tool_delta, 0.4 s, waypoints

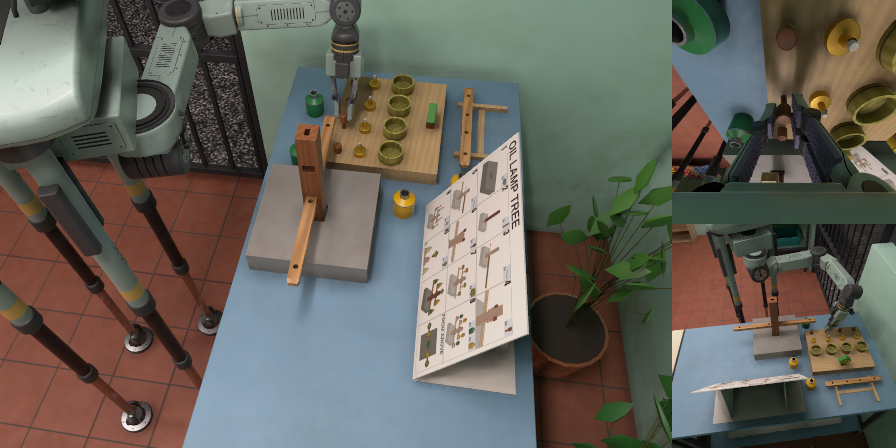R -13 943 1014, -4 95 -30, 99 -1 -16, 19. Base. Camera 1033, -3 82 58, 100 4 0

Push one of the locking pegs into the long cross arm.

R435522456497500490498 B500500500
